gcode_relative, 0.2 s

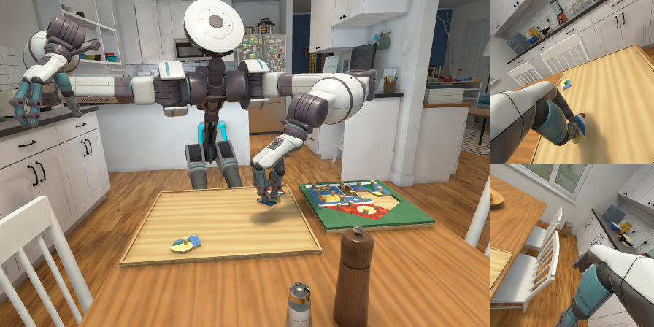R 519 -536 312, 0 0 -100, 82 -57 0, 119, tips 21 -14 152, 30 130 154, 6 130 155. L 754 2 83, -1 1 -100, -22 97 1, 0, tips 21 -45 153, 24 -72 155, 9 -55 82. Base. Camera 1424 -269 407, -91 28 -31, 30 95 -4

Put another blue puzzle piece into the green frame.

T2 G91 G1 X4.6 Y47.6 Z-0.1 A0.3 B0.1 C17.3 S0.0
T2 M100 (thumb) 0.0 -1.1 -0.5
T2 M100 (index) 0.4 2.1 -0.5
T2 M100 (middle) 0.0 0.0 -1.0
